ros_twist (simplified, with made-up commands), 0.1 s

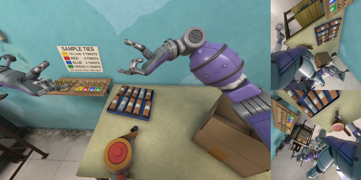R 487 -39 361, 10 95 30, -20 32 -93, 54, tips 15 -1 125, 15 93 125, 7 43 74, -10 40 66. L 493 199 311, -14 -93 33, 6 33 94, 48, tips 15 -4 127, 15 -91 126, 6 -44 75, -10 -40 66. Base. Camera 175 -16 458, 78 -15 -60, -19 -98 0

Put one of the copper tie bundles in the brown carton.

right_twist: {linear: {x: 0.033, y: 0.029, z: 0.231}, angular: {x: -0.08, y: -0.57, z: 0.14}}
right_gripper: {position: 0.039}
right_thumb: {thumb_x: 0.001, thumb_y: 0.035, thumb_z: 0.000}
right_index: {index_x: 0.000, index_y: -0.042, index_z: -0.001}
right_middle: {middle_x: 0.000, middle_y: 0.000, middle_z: 0.000}
right_ring: {ring_x: 0.000, ring_y: 0.000, ring_z: 0.000}
left_twist: {linear: {x: 0.006, y: -0.133, z: 0.022}, angular: {x: -0.04, y: -1.10, z: -0.36}}
left_gripper: {position: 0.045}
left_thumb: {thumb_x: 0.000, thumb_y: 0.000, thumb_z: 0.000}
left_index: {index_x: 0.000, index_y: 0.045, index_z: 0.001}
left_middle: {middle_x: 0.000, middle_y: 0.000, middle_z: 0.000}
left_ring: {ring_x: 0.000, ring_y: 0.000, ring_z: 0.000}
cmd_vel: {linear: {x: 0.000, y: 0.000}, angular: {z: 0.00}}
